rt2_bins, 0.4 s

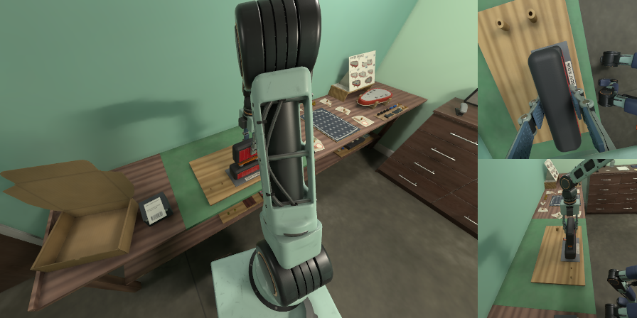R 509 -82 187, -1 -1 -100, -97 -26 1, 46. Base. Camera -4 114 698, 65 -18 -74, -27 -96 0

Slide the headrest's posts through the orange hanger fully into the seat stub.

0 128 128 127 128 128 128 121 128 128 128
